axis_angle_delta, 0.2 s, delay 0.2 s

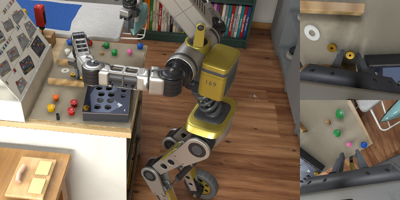R 462 -179 1016, 0 1 -100, 2 -100 -1, 34. L 540 124 883, 0 0 -100, -98 -20 0, 37. Base. Camera -426 1359 2071, 34 -68 -65, -88 -47 4

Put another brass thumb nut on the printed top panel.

right position: 0.0 0.0 0.0
left position: 0.0 0.0 0.0; gripper: 1.2
